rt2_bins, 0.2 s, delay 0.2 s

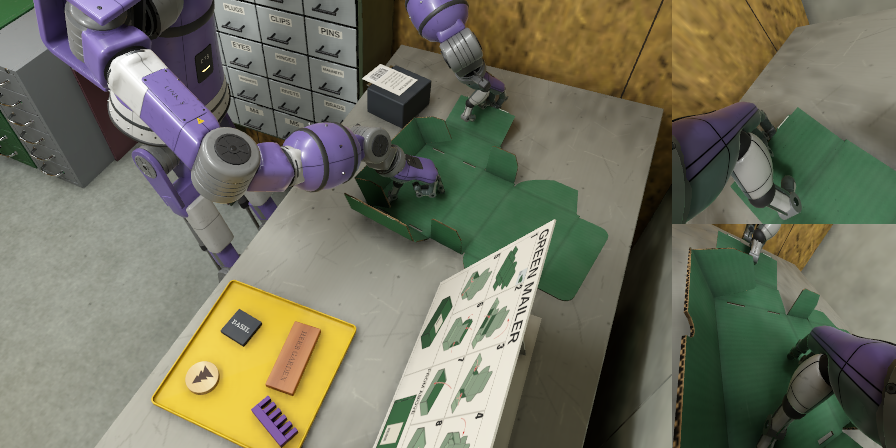R 506 69 10, 3 3 -100, 74 67 5, 79, tips 15 -20 118, 15 104 124, 6 44 74, -10 40 66. L 547 339 41, -5 -11 -99, -46 -88 12, 31, tips 16 -15 107, 16 -79 108, 6 -44 74, -10 -40 66. Base. Camera 799 -704 914, -35 53 -77, 87 50 -5

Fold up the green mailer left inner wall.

0 128 128 128 128 128 128 85 128 128 128 128 128 128 128 128 128 128 128 128 127 120 134 128 128 128 175 128 128 128 128 128 127 128 128 128 128 128 128 128 128 128
